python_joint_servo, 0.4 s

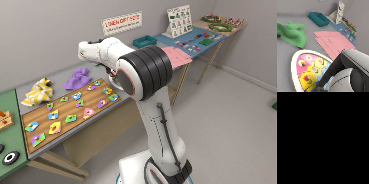R joints -21 20 92 -66 78 74, 678 83 59, 4 -5 -100, 54 -84 6, 0, tips 21 51 176, 23 80 178, 9 63 89, -14 60 79, -31 59 72. Torso joints 357. Base. Camera 17 132 583, 64 -21 -74, -31 -95 0
arm.servo_j([-0.362, 0.348, 1.599, -1.154, 1.358, 1.290])
arm.gripper.move(0.000)
arm.move_thumb(0.021, 0.051, 0.176)
arm.move_index(0.023, 0.080, 0.178)
arm.move_middle(0.009, 0.063, 0.089)
arm.move_ring(-0.014, 0.060, 0.079)
arm.move_little(-0.031, 0.059, 0.072)
torso.move(0.357)
base.move(0.000, 0.000, 0.000)

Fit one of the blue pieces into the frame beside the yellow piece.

arm.servo_j([-0.363, 0.352, 1.605, -1.159, 1.353, 1.305])
arm.move_thumb(0.023, 0.060, 0.174)
arm.move_index(0.024, 0.071, 0.175)
arm.move_middle(0.009, 0.063, 0.090)
arm.move_ring(-0.014, 0.061, 0.079)
arm.move_little(-0.030, 0.059, 0.073)
